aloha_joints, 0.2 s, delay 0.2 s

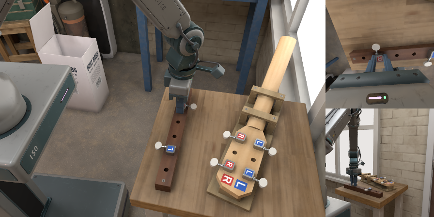R joints 1 39 22 112 -24 35 43, 511 136 42, -1 0 -100, -10 -99 0, 22. Torso joints 571. Camera 541 -380 588, -11 67 -73, 99 13 -3
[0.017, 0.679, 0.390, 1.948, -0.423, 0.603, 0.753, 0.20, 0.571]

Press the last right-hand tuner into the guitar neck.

[0.088, 0.592, 0.475, 1.932, -0.391, 0.716, 0.669, 0.00, 0.572]
